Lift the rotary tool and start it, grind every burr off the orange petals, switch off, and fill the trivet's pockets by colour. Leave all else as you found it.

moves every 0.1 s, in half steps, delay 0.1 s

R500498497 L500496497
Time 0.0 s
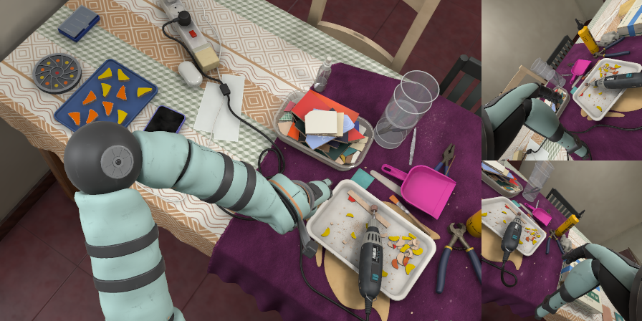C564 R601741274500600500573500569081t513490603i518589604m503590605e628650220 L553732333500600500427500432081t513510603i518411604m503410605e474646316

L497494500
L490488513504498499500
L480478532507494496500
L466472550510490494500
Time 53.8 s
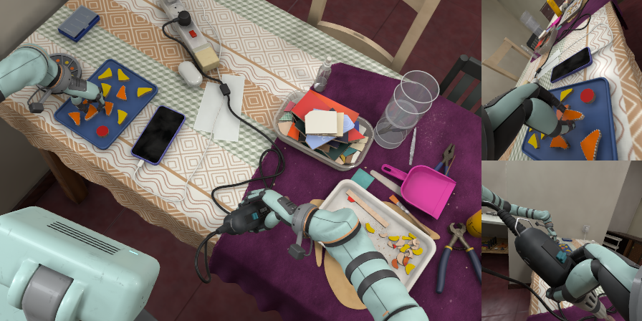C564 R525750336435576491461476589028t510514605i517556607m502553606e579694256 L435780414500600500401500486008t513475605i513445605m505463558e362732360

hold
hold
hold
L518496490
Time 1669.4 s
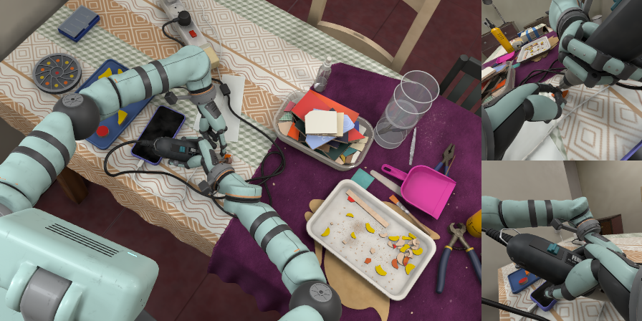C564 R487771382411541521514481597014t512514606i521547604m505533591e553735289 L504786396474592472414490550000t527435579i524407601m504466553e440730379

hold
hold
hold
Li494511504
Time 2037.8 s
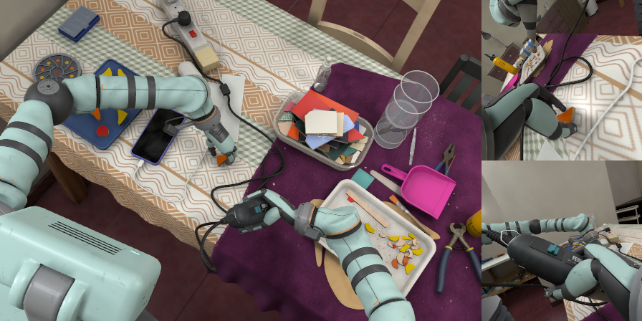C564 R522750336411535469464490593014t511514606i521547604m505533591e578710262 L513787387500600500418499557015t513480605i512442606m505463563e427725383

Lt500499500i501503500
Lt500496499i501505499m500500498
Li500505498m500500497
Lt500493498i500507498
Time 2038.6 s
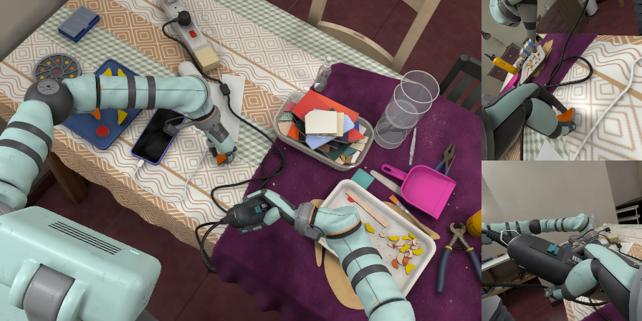C564 R522750336411535469464490593014t511514606i521547604m505533591e578710262 L513787387500600501418499557009t513477604i513446606m505463559e427725383

hold
hold
hold
L499496498500508500500
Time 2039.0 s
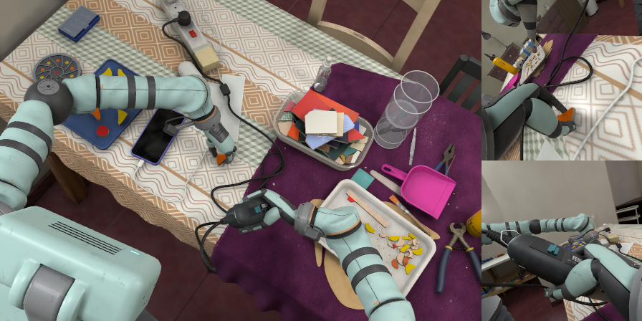C564 R522750336411535469464490593014t511514606i521547604m505533591e578710262 L513787387500600501418499557010t513477605i513446606m505463558e427725383

L499494496500518500500
L499494496500536500500
L499494496500550500500
L499496496500558500500m500500499
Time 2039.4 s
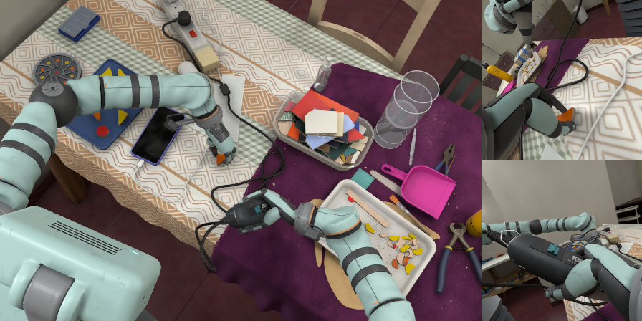C564 R522750336411535469464490593014t511514606i521547604m505533591e578710262 L513787387500600500431500572010t513477605i513446606m505463558e433727382

L499498496500556500500
L498498494500540500500
L496498495500522500500
L497498497500510500500
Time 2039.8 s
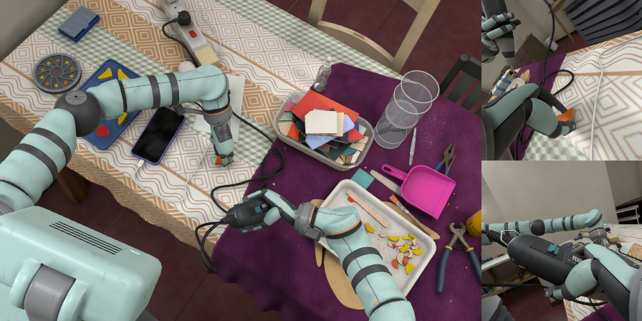C564 R522750336411535469464490593014t511514606i521547604m505533591e578710262 L513787386500600500460500592010t513477605i513446606m505463557e442728379

hold
hold
Lt500495499i501505499
Lt500498500i500502500
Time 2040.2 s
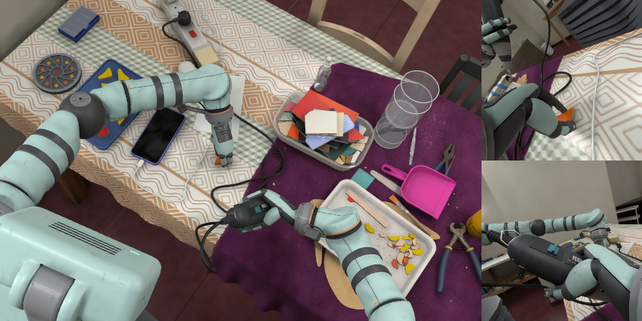C564 R522750336411535469464490593014t511514606i521547604m505533591e578710262 L513787386500600500463500593010t513477605i513446606m505463557e443728378

Lt500501500i500499500
Lt500501500i500499500
Lt500502500i500498500
Lt500503500i500497500
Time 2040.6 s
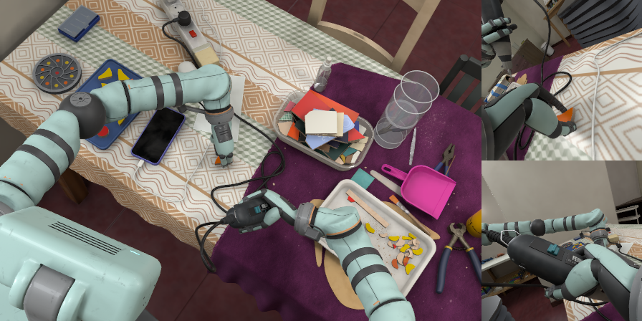C564 R522750336411535469464490593014t511514606i521547604m505533591e578710262 L513787386500600500463500593012t513478605i513445606m505463557e443728378

Lt500505500i500493500m500500501
Lt500504500i500493500m500500502
Lt500502500i500494499
Li500496499m500500504
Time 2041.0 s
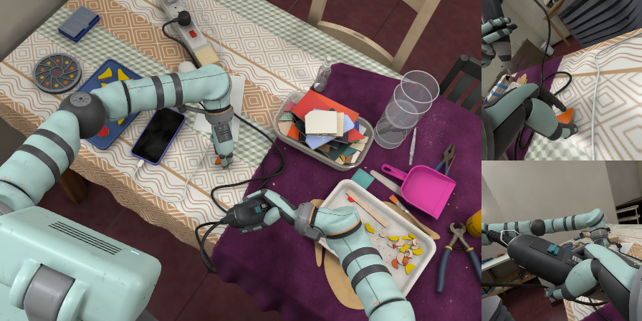C564 R522750336411535469464490593014t511514606i521547604m505533591e578710262 L513787386500600500463500593018t513482605i513440606m505463558e443728378

Li500500499
Li500502500
Lm500500501
hold
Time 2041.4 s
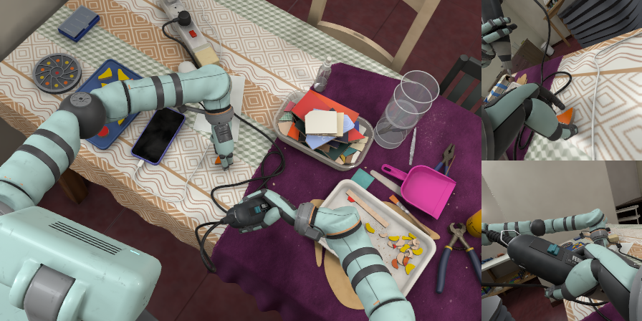C564 R522750336411535469464490593014t511514606i521547604m505533591e578710262 L513787386500600500463500593020t513483605i513438605m505463562e443728378

hold
L497486497
L497476497
L497474497
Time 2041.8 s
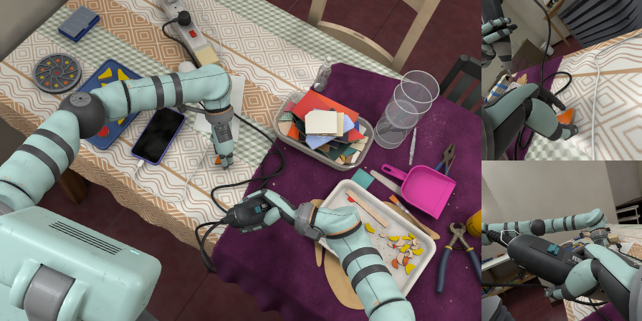C564 R522750336411535469464490593014t511514606i521547604m505533591e578710262 L513786386500600500463500593019t513483605i513439605m505463562e443728378

L496476498
L497482500
hold
hold
